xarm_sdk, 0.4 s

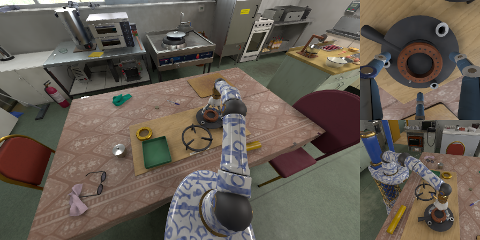R 696 -45 107, 0 0 -100, 66 75 0, 133, tips 0 -75 147, 64 37 147, -64 37 147. Base. Camera 16 157 795, 64 5 -77, 8 -100 0
arm.set_servo_cartesian([695.7, -45.4, 106.7, -179.8, 0.1, 138.4])
arm.set_gripper_position(793)
arm.move_thumb(0.0, -74.5, 146.7)
arm.move_index(64.3, 36.9, 146.7)
arm.move_middle(-64.2, 37.3, 146.8)
base.move(0.0, 0.0, 0.0)

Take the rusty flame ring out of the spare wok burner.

arm.set_servo_cartesian([696.9, -47.1, 74.3, -179.8, 0.1, 139.0])
arm.set_gripper_position(792)
arm.move_thumb(0.0, -74.5, 147.0)
arm.move_index(64.2, 37.1, 146.8)
arm.move_middle(-63.7, 36.7, 147.3)
base.move(0.0, 0.1, 0.0)
